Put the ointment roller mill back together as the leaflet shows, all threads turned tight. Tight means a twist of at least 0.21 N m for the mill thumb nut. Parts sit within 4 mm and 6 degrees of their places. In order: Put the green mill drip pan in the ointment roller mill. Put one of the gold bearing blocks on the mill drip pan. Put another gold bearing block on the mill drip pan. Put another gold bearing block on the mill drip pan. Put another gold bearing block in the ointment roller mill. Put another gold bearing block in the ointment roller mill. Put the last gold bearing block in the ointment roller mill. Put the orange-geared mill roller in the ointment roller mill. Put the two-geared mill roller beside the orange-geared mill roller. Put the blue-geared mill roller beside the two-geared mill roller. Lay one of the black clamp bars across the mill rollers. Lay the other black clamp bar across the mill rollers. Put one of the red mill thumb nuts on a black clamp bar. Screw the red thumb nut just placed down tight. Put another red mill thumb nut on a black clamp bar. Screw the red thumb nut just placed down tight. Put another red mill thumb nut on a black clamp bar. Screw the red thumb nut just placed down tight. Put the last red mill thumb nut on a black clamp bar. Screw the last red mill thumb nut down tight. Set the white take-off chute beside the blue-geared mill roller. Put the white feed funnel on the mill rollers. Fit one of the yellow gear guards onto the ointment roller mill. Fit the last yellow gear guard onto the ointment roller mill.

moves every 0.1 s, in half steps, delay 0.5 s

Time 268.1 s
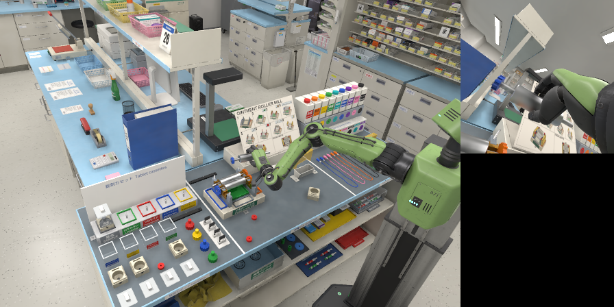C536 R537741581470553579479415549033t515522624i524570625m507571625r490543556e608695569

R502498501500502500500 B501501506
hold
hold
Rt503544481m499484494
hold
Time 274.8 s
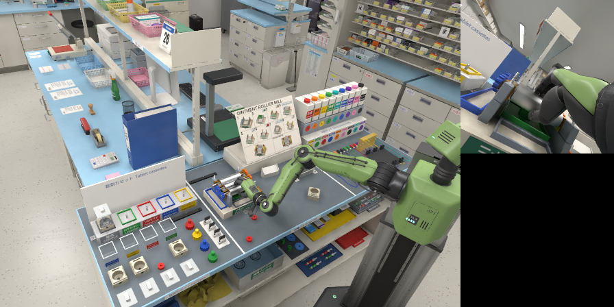C536 R526774562459565564463424554033t515522624i523570625m507570625r490543556e600716556

Rt500497500i500504500m500504500
Rt500494499i500507500m500506499r500499504
Rt500497500i500504500m500503500r500497506
Rt500499500i501500500r500498508
Rt500502500
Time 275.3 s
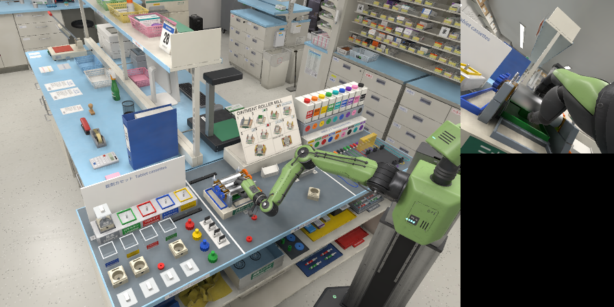C536 R526774562459565564464424554038t515519625i523572625m507572626r490543556e600717555

Rr500500504
hold
hold
Rr500500501
hold
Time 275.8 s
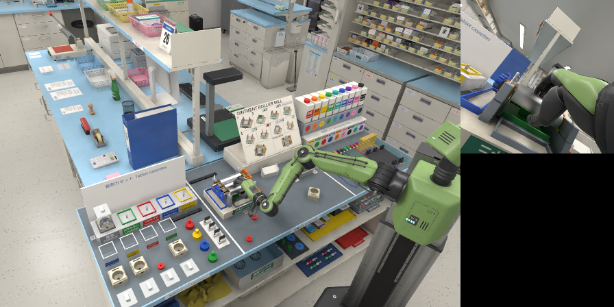C536 R526774562459565564463424554046t515516624i524577625m507577626r490540564e600717555

R500500500
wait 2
R504492493502500501500
R511484484504502501500
R515476475505502504500
R516470473505504504500
R511468482507504504500
R504472493507504504500
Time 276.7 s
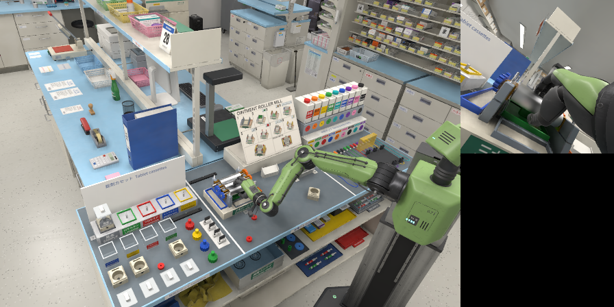C536 R526774562459565564463424554045t515517624i524576625m507577626r490540566e600717555

R500484500
hold
hold
hold
R500494500
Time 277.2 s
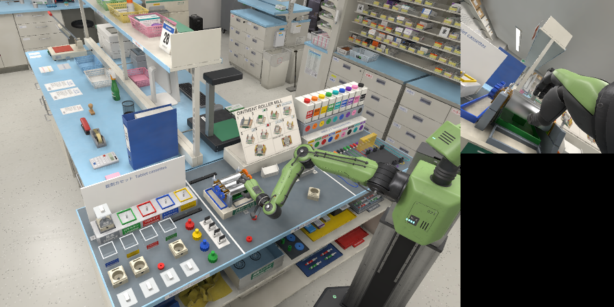C536 R530766557459559569468419550045t515517624i524576625m507577626r490540566e598715554

R500480500e500482500
R502464501e500466500
R502456501e500458500
R502458501e500460500
R502470501e500472500
hold
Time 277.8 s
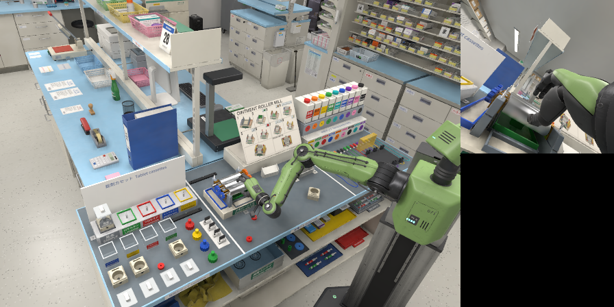C536 R529764557459559570468419550045t515517624i524576625m507577626r490540566e598713554

hold
hold
hold
hold
Rt499499501i499503501m499498499
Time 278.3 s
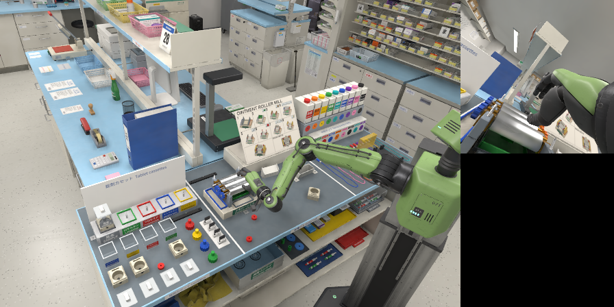C536 R530756557459559570468419550045t515517624i524576625m507577626r490540566e598704554

Rt499492502i497511502m498485491
Rt500481501i495521501m498474476
Rt500475498i494524498m500471459
Rt501479497i494518496m502482459
Rm501492476
Rm500497491
Rm500500496
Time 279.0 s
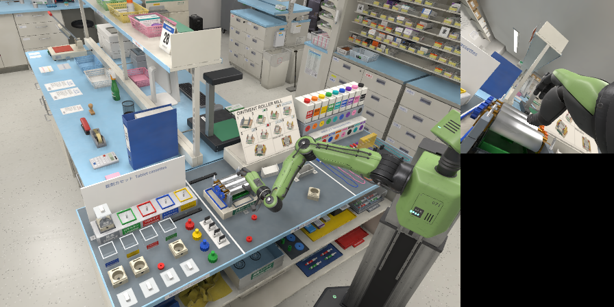C536 R529756557459559570468419550047t515515625i523580626m506573623r490540566e598704554

hold
Rm500501498
hold
hold
hold
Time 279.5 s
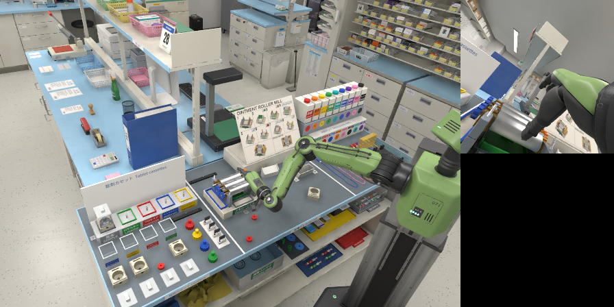C536 R529756557459559570468419550071t515488623i516605623m506543577r490540566e598704554

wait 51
R483488487495500503500t499509501i499491502
R464474473490498505500t499516501i499482497
R443458459484496506500t500516498i500482495
R433450450479494507500t500512493i500486488
R439450451479494507500t501512486i502488486
R453458461484494506500t500510485i501489489
R475476480491496504500t501512488i501490494
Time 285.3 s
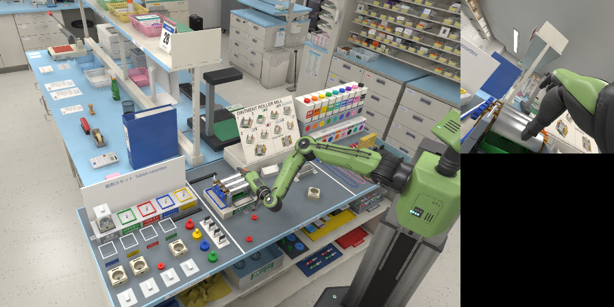C536 R527754555458560568469420552065t515492624i515601624m506544575r490540566e597704553

R492492493t500506497i499501500
Rt501511496i501493497m500500498r500500498
Rt500503500i500498500m500499500r500499500
Rt501502499r500500501
Rt500498500i500500501m500500501r500500501
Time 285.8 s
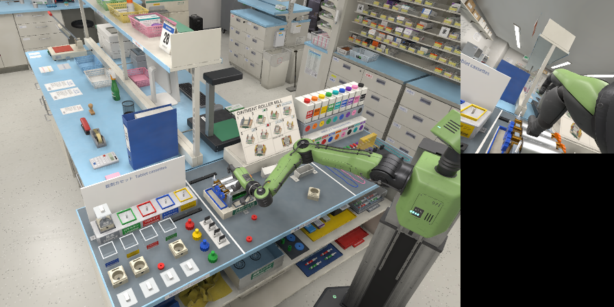C536 R512743544452568556470428563030t516514610i516575608m506544574r490540566e594705550

Rt501507498i502490497m500500498r500501498 B501500499
Rt500502499i501497499m500501500r500500499 B506500491
Rt500500501i499502500r500500501 B514500476
Rt500497501i499506502m500500501r500500501 B525499458
R498502500r500500501 B533498444
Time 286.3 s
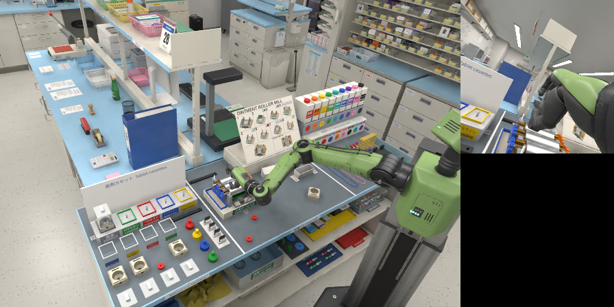C536 R512743544452568555470428563019t517523607i517571608m506543574r490540566e594705550

B540498435
R498502502 B542497432
B541497433
B537498439
B531498451
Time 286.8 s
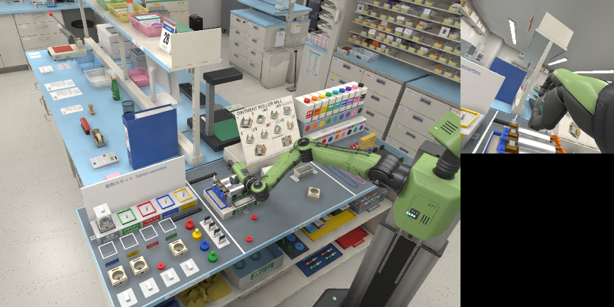C536 R513743554457568559476428565018t517524606i517570607m506544574r490540566e595705552

R502498498 B522499464
B511499481
B506500492
R504496498 B511499484
R500498498 B522499468
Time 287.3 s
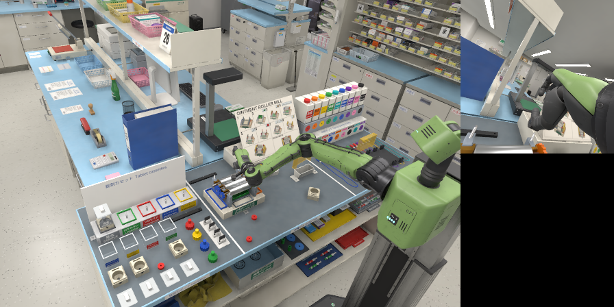C536 R520743585473568568493428569018t517524606i517571608m506543574r490540566e600705563

R496504500 B533498453
B541498443
B547497434
B549497430
B549497430
